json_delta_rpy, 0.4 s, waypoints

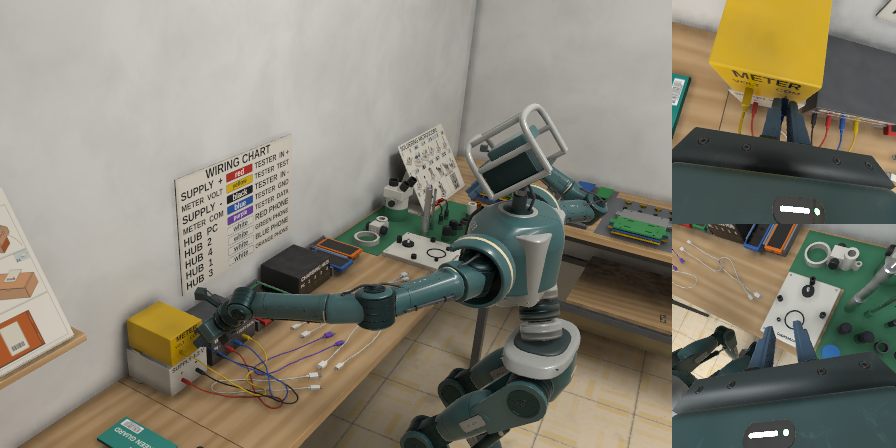R 291 -390 259, 54 39 -74, 59 -81 -1, 26. L 581 625 126, 65 0 -76, -1 -100 -1, 10. Base. Camera -374 1605 1087, 46 -78 -43, -85 -53 4

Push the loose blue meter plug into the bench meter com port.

{"right": {"position": {"x": 0.4, "y": 0.0, "z": -0.2}}, "left": {"position": {"x": 10.0, "y": -0.8, "z": -2.5}, "rotation": {"roll": -0.3, "pitch": -2.2, "yaw": 0.0}, "grip": 0.00}, "base": {"forward": -0.1, "left": 0.0, "turn_left": 0.0}}
